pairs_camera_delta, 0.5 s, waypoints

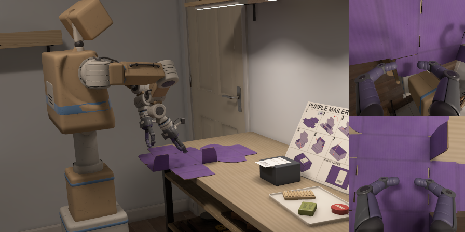R 43 163 2112, 52 79 32, 33 16 -93, 30, tips 0 -23 130, 0 23 130. L -111 151 2274, 20 96 -20, 27 -25 -93, 40, tips 0 29 130, 0 -27 130. Base. Camera 1458, -6 -98 -19

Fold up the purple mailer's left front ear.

R: position x=+9 y=+49 z=+18 rotation rx=+0.5 ry=+0.0 rz=-0.5 grip=+1 thumb thumb_x=+0 thumb_y=+0 thumb_z=+0 index index_x=+0 index_y=+0 index_z=+0 | L: position x=-13 y=+46 z=-5 rotation rx=-5.3 ry=+0.6 rz=-1.2 grip=+1 thumb thumb_x=+0 thumb_y=+0 thumb_z=+0 index index_x=+0 index_y=+0 index_z=+0 | base forward=+0 left=+0 turn_left=+0.0
